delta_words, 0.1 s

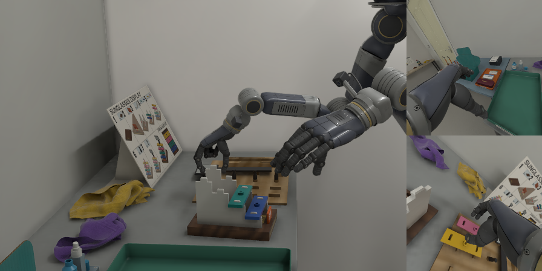R 7 535 1614, -2 100 0, -98 -2 20, 47, tips 15 16 124, 24 78 125, 6 78 125, -10 40 66, -21 39 60. L 167 338 1010, -48 87 10, 74 34 58, 96, tips 15 12 123, 21 -106 124, 4 -106 125, -13 -107 122, -28 -104 102. Base. Camera 1438, -1 26 97, 100 4 0

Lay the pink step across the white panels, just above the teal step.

R left 12 down 30 away 36 ccw 1t500499500i500500500m500500500r500500500l500500500 L right 0
